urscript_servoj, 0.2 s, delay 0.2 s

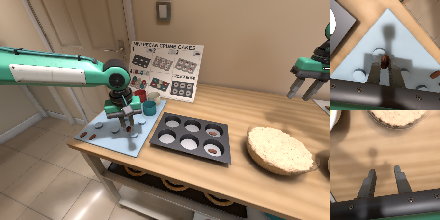R joints 133 70 -112 96 -74 106 -135, 521 -483 1014, 0 0 -100, 32 95 0, 36. L joints 121 36 -111 116 112 -79 87, 487 128 903, -1 1 -100, -25 97 1, 16. Torso joints 452. Base. Head -1 38. Camera 141 -3 1255, 79 -2 -62, -2 -100 0
servoj([2.3185, 1.2146, -1.9585, 1.6758, -1.2928, 1.8575, -2.3628]) # right
rq_move(172) # right
servoj([2.1179, 0.6251, -1.9370, 2.0209, 1.9584, -1.3775, 1.5269]) # left
rq_move(218) # left
set_torso([0.452])
set_base([0.000, 0.000, 0.0000])
set_head([-0.0213, 0.6616])

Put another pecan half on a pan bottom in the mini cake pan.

servoj([2.3192, 1.2148, -1.9580, 1.6759, -1.2919, 1.8581, -2.3625]) # right
servoj([2.1149, 0.3742, -1.9324, 1.8754, 2.0163, -1.3069, 1.9734]) # left
rq_move(221) # left
set_base([0.000, 0.000, -0.0004])
